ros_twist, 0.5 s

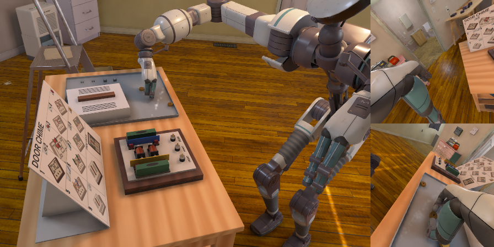R 481 -592 5, -1 0 -100, 55 84 -1, 9, tips 24 37 134, 26 77 136, 9 54 92. L 617 291 294, 0 0 -100, -100 -9 0, 119, tips 22 14 152, 30 -130 154, 6 -130 154. Base. Camera 1180 470 732, -54 -62 -57, -78 63 5

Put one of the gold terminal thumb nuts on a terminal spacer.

right_twist: {linear: {x: 0.001, y: 0.001, z: 0.018}, angular: {x: 0.00, y: 0.00, z: 0.00}}
right_gripper: {position: 0.000}
right_thumb: {thumb_x: 0.002, thumb_y: 0.006, thumb_z: -0.004}
right_index: {index_x: 0.002, index_y: -0.004, index_z: -0.003}
right_middle: {middle_x: 0.000, middle_y: 0.000, middle_z: -0.011}
left_twist: {linear: {x: 0.000, y: 0.000, z: 0.000}, angular: {x: 0.00, y: 0.00, z: 0.00}}
left_gripper: {position: 0.119}
left_thumb: {thumb_x: 0.000, thumb_y: 0.000, thumb_z: 0.000}
left_index: {index_x: 0.000, index_y: 0.000, index_z: 0.000}
left_middle: {middle_x: 0.000, middle_y: 0.000, middle_z: 0.000}
cmd_vel: {linear: {x: 0.000, y: 0.000}, angular: {z: 0.000}}
